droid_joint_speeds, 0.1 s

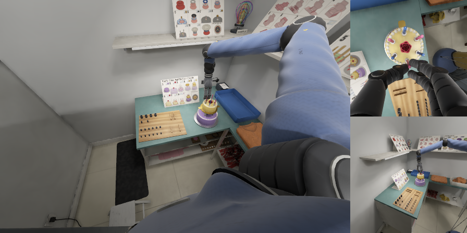R joints 114 60 -135 84 -75 16 -39, 713 -667 291, -14 -1 -99, -85 51 11, 0, tips 0 -10 177, 15 10 179, -15 8 177. Torso joints 915. Base. Camera 128 -48 910, 60 -32 -73, -48 -88 0

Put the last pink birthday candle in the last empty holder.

[-0.02, 0.01, 0.00, 0.00, 0.02, -0.01, 0.00, 1.00, 0.000, 0.000, 0.000, 0.000, 0.000, 0.000, 0.000, 0.000, 0.000, 0.000, 0.000, 0.000, 0.00]
